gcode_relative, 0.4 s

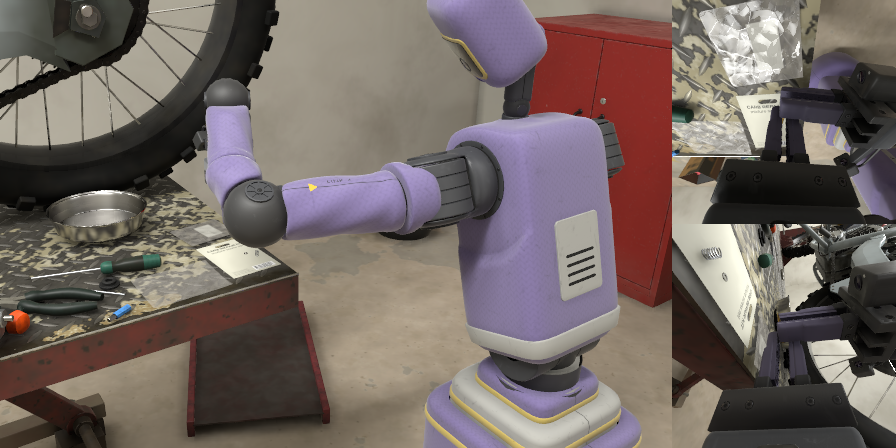R 360 332 33, 13 99 0, 0 0 100, 10. L 344 340 42, 0 0 -100, -14 -99 0, 5. Camera -538 761 447, 75 -52 -39, -56 -83 2

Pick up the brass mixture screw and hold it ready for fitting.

T1 G91 G1 X0.0 Y0.0 Z0.0 A0.0 B-0.6 C0.0 S2.6
